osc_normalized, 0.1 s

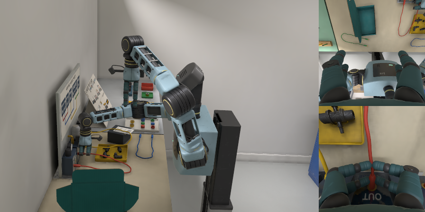R 580 -294 45, 0 0 -100, -3 100 0, 0, tips 19 -7 109, 19 8 108, -19 12 108, -19 -11 108. L 332 108 544, 0 0 -100, 0 -100 0, 112, tips 19 66 131, 19 -66 131, -19 -66 131, -19 66 131. Base. Camera 296 1476 1032, -6 -93 -35, -100 4 6

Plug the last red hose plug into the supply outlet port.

[0.000, 0.000, 0.000, 0.000, 0.000, 0.000, 0.83, 0.000, -0.055, 0.027, 0.000, 0.069, 0.040, 0.000, 0.063, 0.041, 0.000, -0.061, 0.038, 0.000, 0.000, 0.000, 0.000, 0.000, 0.000, -1.00, 0.000, 0.000, 0.000, 0.000, 0.000, 0.000, 0.000, 0.000, 0.000, 0.000, 0.000, 0.000, 0.000, 0.000, 0.000]
